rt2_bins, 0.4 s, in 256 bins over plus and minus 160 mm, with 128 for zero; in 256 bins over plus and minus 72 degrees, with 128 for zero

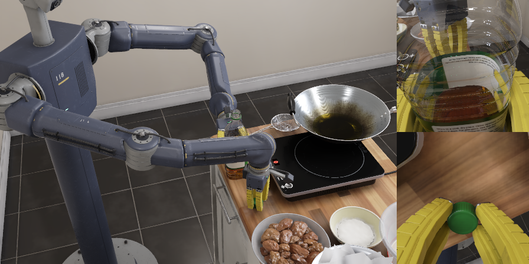R 774 -25 927, 0 0 -100, 2 -100 0, 24. L 659 92 1000, 54 -81 -24, -83 -56 0, 72. Camera 1099 -1087 2097, -35 71 -62, 91 41 -5

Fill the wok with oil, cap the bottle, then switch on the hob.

0 126 131 193 128 128 169 255 128 128 128 128 128 128 109
